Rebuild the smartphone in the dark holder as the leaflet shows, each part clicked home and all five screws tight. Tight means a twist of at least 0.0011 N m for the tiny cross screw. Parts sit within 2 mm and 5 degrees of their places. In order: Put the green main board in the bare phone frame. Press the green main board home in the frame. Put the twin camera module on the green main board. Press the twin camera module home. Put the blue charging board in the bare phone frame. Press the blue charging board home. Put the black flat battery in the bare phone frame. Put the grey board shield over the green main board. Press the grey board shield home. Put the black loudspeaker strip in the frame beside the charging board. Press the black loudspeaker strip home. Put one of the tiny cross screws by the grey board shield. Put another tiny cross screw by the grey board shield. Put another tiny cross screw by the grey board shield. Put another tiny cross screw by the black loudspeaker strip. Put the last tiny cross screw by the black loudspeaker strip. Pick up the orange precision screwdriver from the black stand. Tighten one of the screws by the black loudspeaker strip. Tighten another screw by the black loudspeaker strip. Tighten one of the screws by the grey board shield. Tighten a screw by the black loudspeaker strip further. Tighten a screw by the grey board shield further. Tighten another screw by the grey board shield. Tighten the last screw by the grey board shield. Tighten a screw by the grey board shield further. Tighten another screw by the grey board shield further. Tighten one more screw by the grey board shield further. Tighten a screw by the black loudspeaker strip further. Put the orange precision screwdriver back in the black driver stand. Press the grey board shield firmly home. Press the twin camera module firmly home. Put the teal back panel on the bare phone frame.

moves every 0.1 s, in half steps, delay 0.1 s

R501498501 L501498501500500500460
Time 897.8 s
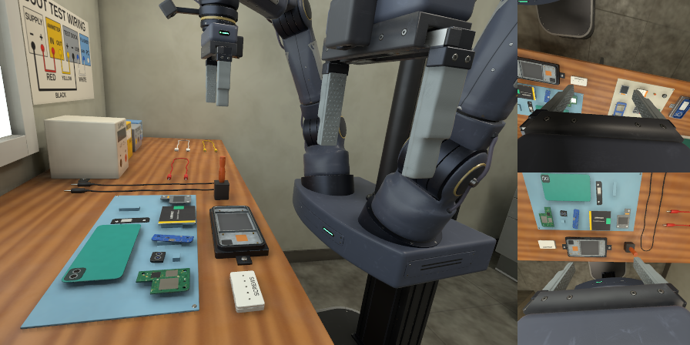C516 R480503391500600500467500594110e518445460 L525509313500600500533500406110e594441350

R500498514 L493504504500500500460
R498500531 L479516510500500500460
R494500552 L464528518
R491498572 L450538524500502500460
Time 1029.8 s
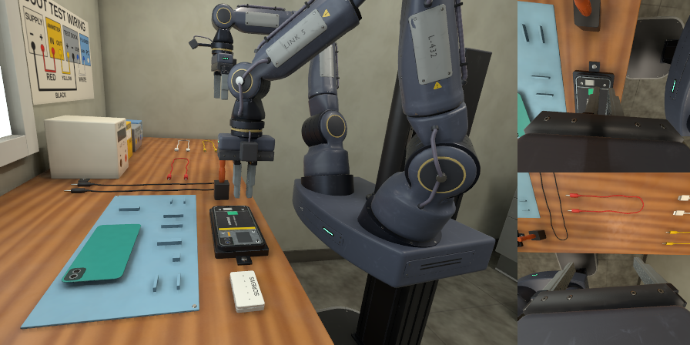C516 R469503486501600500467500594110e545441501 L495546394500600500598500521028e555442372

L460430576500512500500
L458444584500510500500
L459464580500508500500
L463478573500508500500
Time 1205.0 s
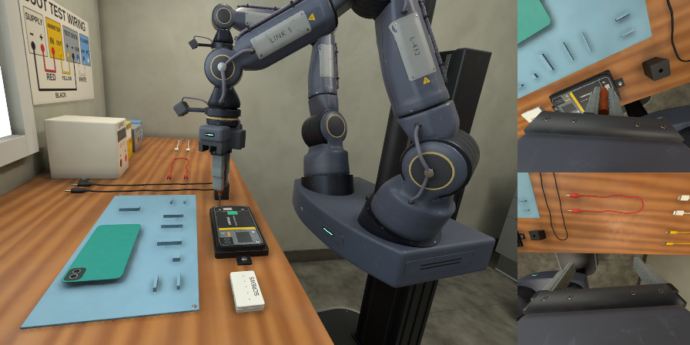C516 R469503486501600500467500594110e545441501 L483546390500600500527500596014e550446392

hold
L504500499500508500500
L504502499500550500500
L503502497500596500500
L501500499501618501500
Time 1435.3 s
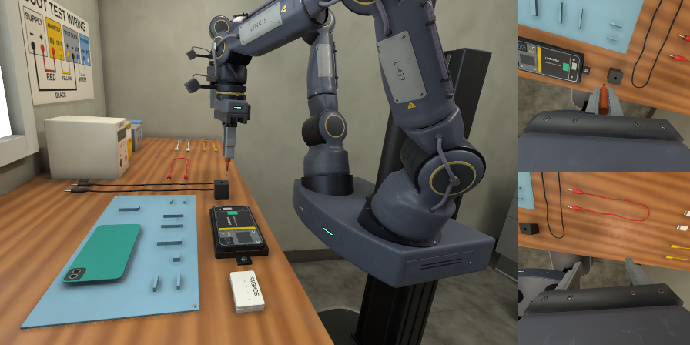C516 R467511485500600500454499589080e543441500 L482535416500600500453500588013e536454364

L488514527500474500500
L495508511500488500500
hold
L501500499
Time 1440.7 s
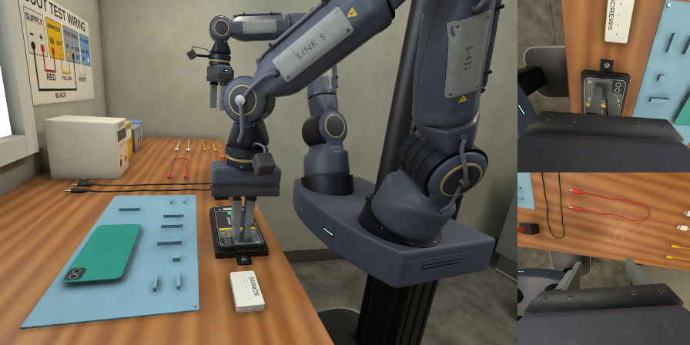C516 R467511485500600500454499589080e543441500 L497558362499600500403499477007e555448347

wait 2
L503498500
L503488500
L500476500
L497470500500500500500
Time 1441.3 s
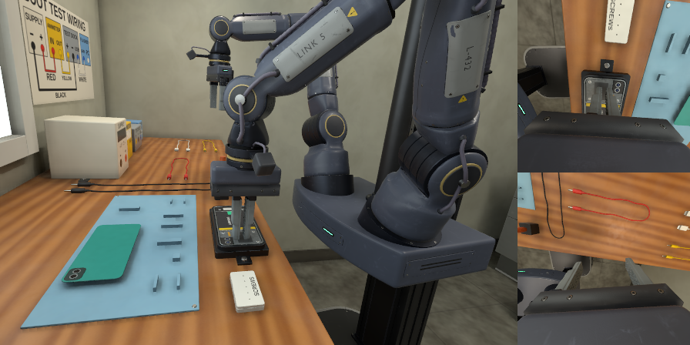C516 R467511485500600500454500589080e543441500 L497557362499600500403499477007e556448347

L500478500
L501490499
hold
hold
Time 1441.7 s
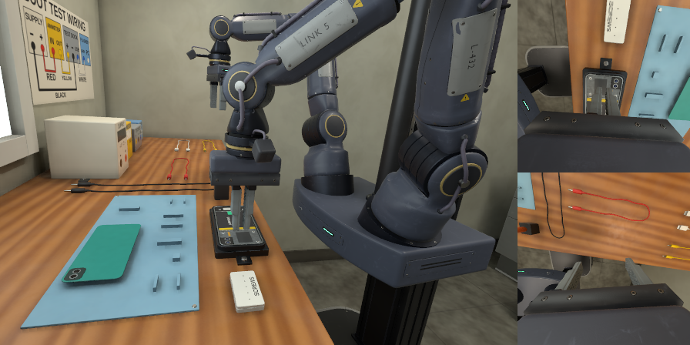C516 R467511485500600500454500589080e543441500 L496553362500600500403500477007e557447347

L503512500
L503524500
L503526500
L503516500
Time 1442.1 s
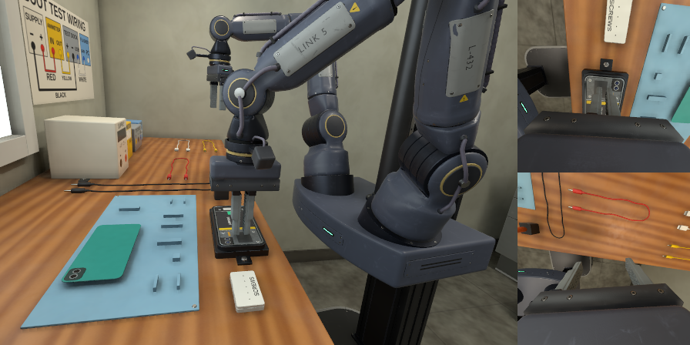C516 R467511485500600500454500589080e543441500 L496557362500600500403500477007e555448347

L503508500
L503504500
hold
hold
L504502501
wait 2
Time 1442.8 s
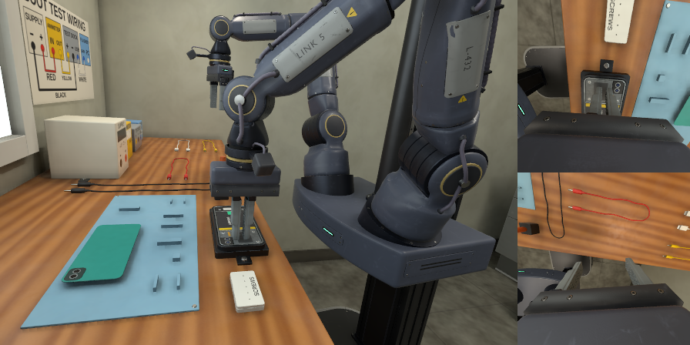C516 R467511485500600500454500589080e543441500 L497558362499600500403499477007e555448347

L504496501
L504488501
L500476500
L497470500
L497478500
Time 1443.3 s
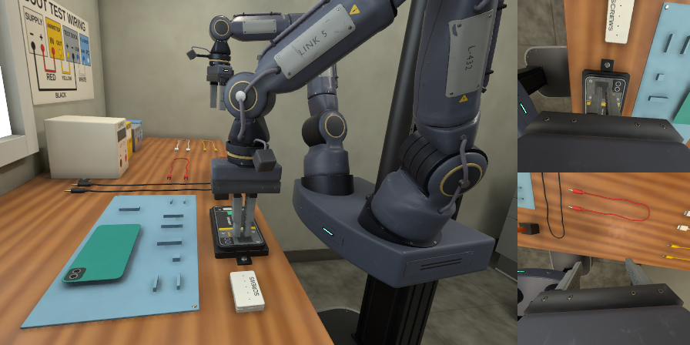C516 R467511485500600500454500589080e543441500 L497555362500600500403500477007e557447347

hold
hold
hold
L508512500
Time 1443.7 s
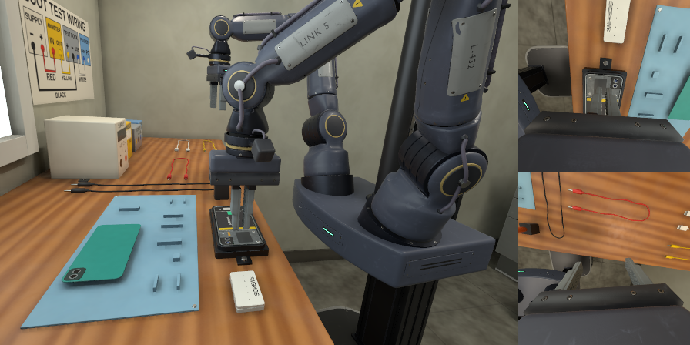C516 R467511485500600500454500589080e543441500 L496553362500600500403500477007e557447347

L514524500
L514526500
L506516500
L503508500
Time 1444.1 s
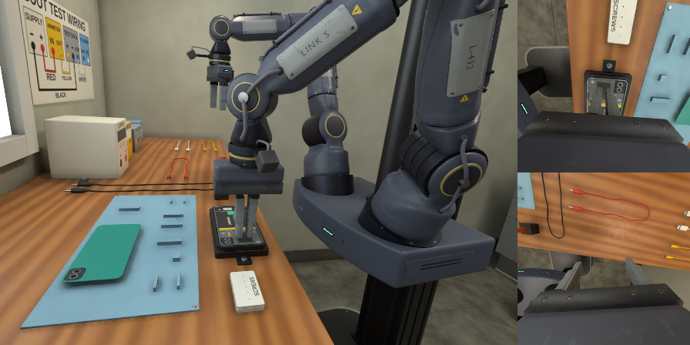C516 R467511485500600500454500589080e543441500 L498558362500600500403500477007e556448347

hold
L500500500
hold
L497500500
L496500501
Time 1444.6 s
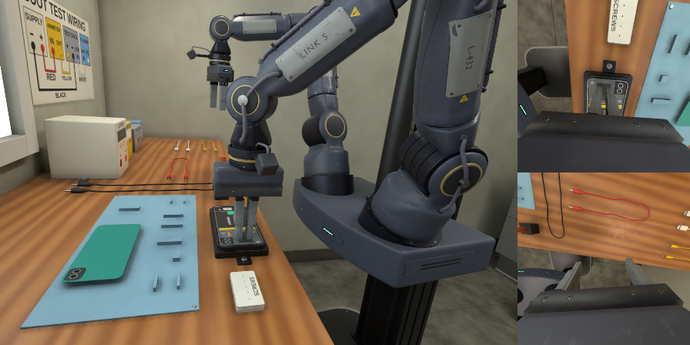C516 R467511485500600500454500589080e543441500 L498558362500600500403500477007e555448347

L496500501
L496500501
hold
hold
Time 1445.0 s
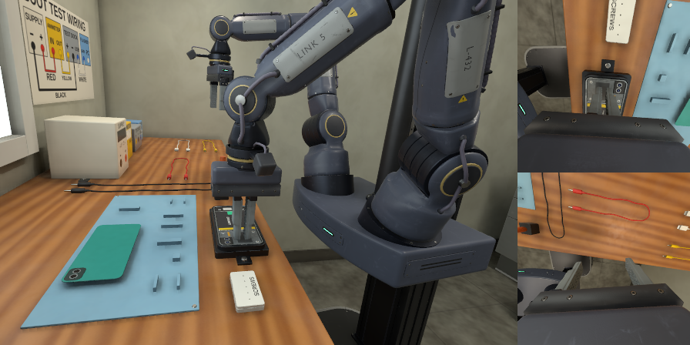C516 R467511485500600500454500589080e543441500 L497558362500600500403500477007e555448347

hold
L501502501500500500500
hold
L503502503
L504502504
hold
L506502506
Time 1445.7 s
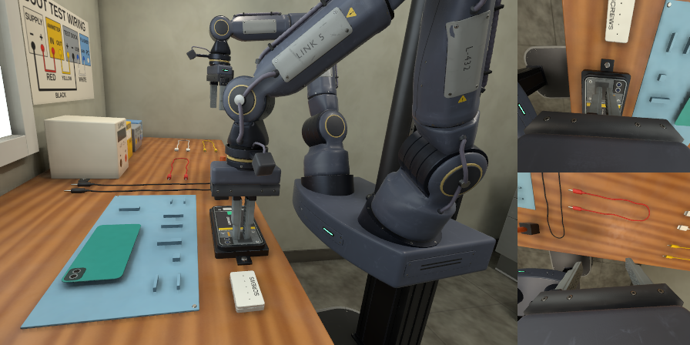C516 R467511485500600500454499589080e543441500 L497558362500600500403500477007e555448347

L506502506
L507502507
hold
hold
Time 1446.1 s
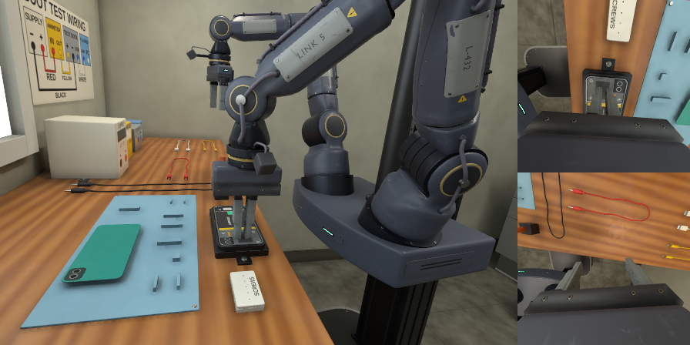C516 R467511485500600500454500589080e543441500 L497558363500600500403500477007e555448347

hold
L503502500501504499500
L500502497500506500500
L499502496500508500500
L498502493500510500500
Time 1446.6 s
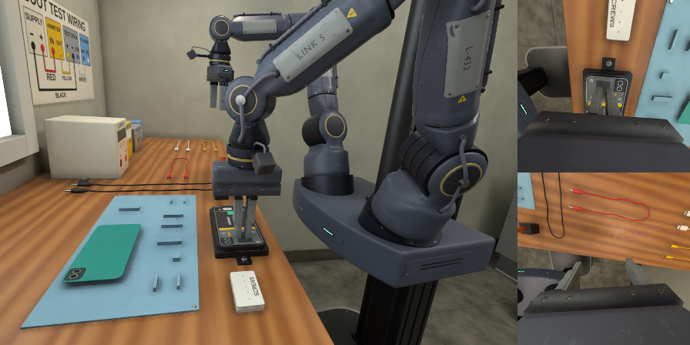C516 R467511485500600500454500589080e543441500 L497558363500600500402500480007e555448347

L498502493500510500500
L498502493500508500500
L498502493500508500500
L498502493500508500500
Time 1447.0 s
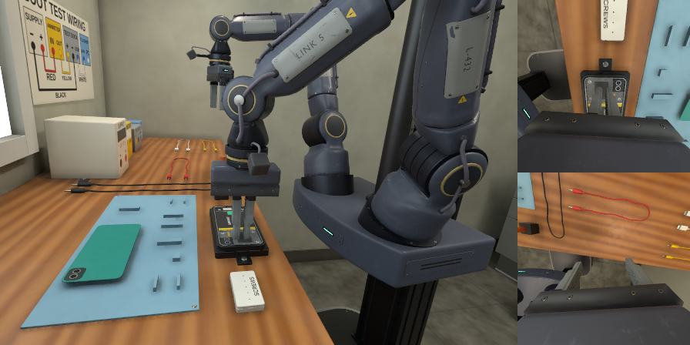C516 R467511485500600500454500589080e543441500 L497558362500600500401500486006e554449346

hold
L500502494499502501500
hold
hold
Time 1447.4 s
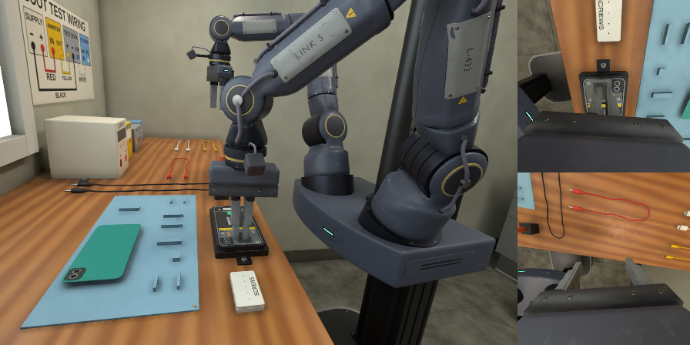C516 R467511485500600500454500589080e543441500 L496558362500600500401500489007e554449346

L503488497
L503476497
L501478499
hold
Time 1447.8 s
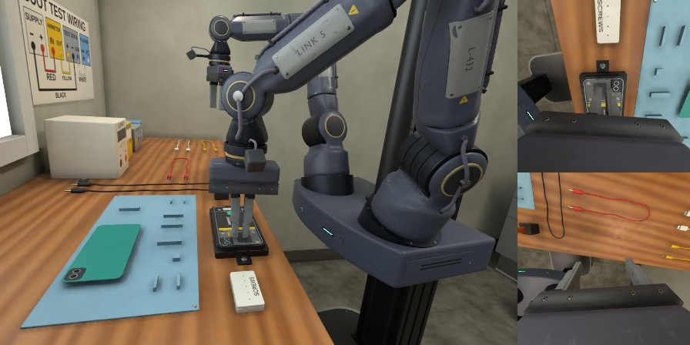C516 R467511485500600500454500589080e543441500 L496555361500600500401500489007e556448346

hold
hold
L514506508500490500500
L526514514500480500500
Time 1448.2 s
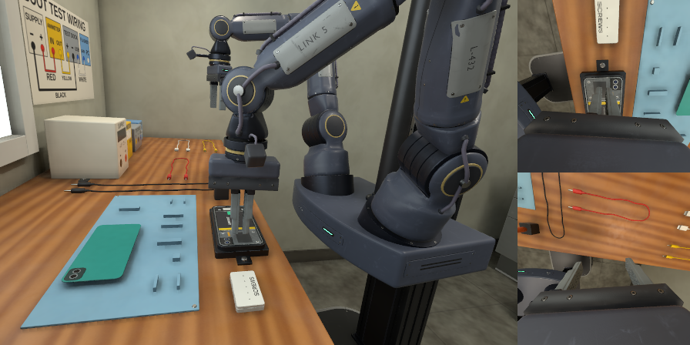C516 R467511485500600500454500589080e543441500 L497555362500600500401500487007e557448346

L521514512500482500500
L510510504500488500500
L503506500
L503504500500500500500
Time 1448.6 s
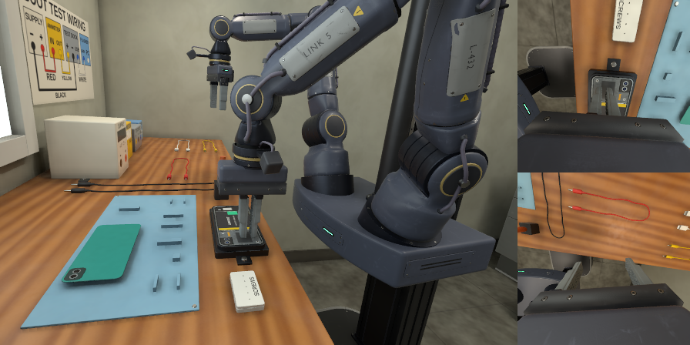C516 R467511485500600500454500589080e543441500 L500558363500600500403500477007e556448347

L501502499500506500500
L503500497500510500500
L503502494500510500500
L501502493500510500500
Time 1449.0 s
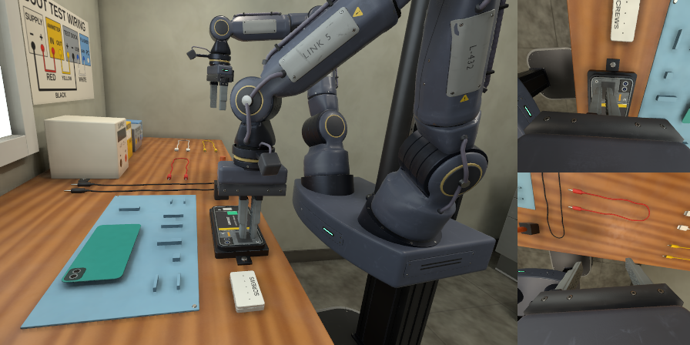C516 R467511485500600500454500589080e543441500 L500558363500600500402500482007e556448346

L503502491500512500500
L503502491500512500500
hold
hold
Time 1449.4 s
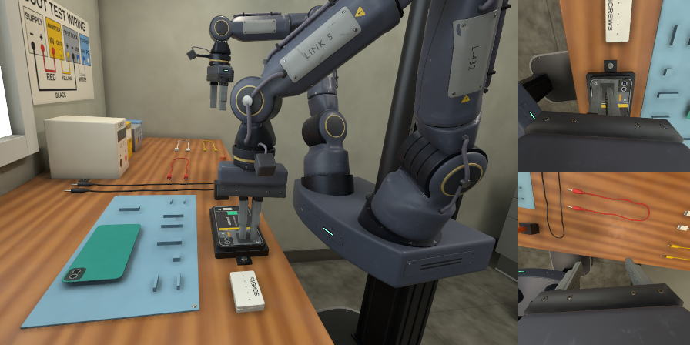C516 R467511485500600500454500589080e543441500 L500558362500600500401500489007e557448346

hold
L503494497
L500486497500498500500
L487476499500486500500
L479472502500476500500
